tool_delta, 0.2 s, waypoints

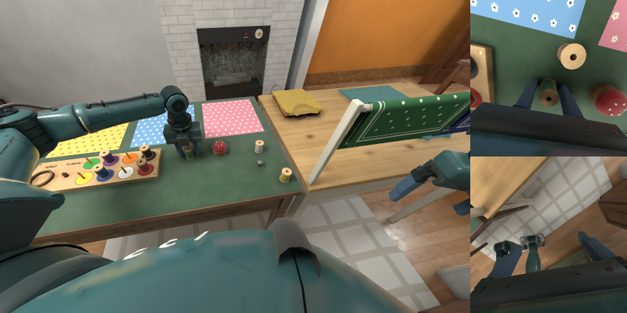R 403 324 165, 0 100 0, 97 0 -26, 110. L -164 444 415, -1 100 0, 98 1 17, 44. Base. Head 15 48. Camera 1241, 0 74 67, 100 0 0

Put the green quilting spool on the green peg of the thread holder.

L500500500500500500494
